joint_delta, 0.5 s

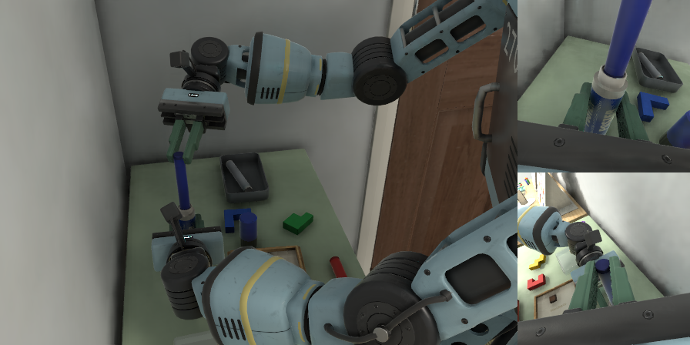R joints 48 6 -17 59 82 -84 101, 542 -33 961, -2 92 -38, 100 2 -1, 16. L joints 38 0 -27 44 101 -47 79, 543 -33 816, 36 -90 -25, -93 -38 0, 30. Torso joints 519. Base. Camera 261 620 1405, 19 -80 -57, -98 -22 -1

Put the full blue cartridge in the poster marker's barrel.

R498491500441499513443484 L500500500500500500500470 B500500500
